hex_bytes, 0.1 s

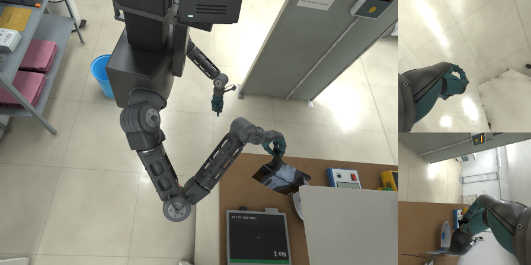R 431 837 317, 50 70 -51, 78 -10 62, 0, tips 15 42 124, 20 54 125, 3 51 125, -13 48 122. L 311 1267 712, 6 47 -88, 5 -88 -46, 0, tips 33 -78 94, 28 -110 121, 6 -40 64, -10 -37 59. Base. Camera 1910, 13 90 42, 99 -15 0

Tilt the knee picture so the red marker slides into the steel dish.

80680580A800800800FFF800800800800800800800800800800800800800800800800800800FFF8008008008008008008008008008008008007EC861741
